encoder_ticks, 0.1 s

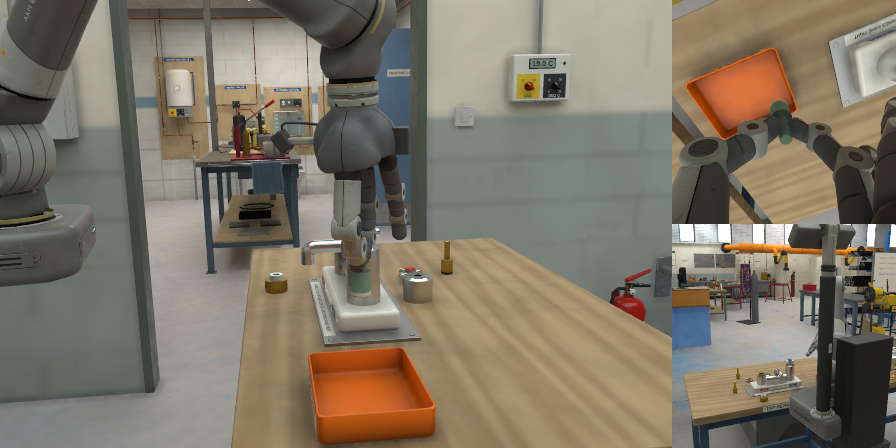R joints 35 29 -6 92 -9 72 -122, 526 -338 180, 6 10 -99, 55 83 12, 5, tips 0 -16 175, 30 106 172, 0 12 178, -30 94 176. Torso joints 791. Camera 304 -1018 349, 27 95 -19, 96 -28 -3
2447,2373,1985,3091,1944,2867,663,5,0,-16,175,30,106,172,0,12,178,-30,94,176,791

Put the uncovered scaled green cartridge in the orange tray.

2462,2406,1985,3098,1963,2817,663,0,0,13,159,30,108,171,0,-33,148,-30,94,176,791
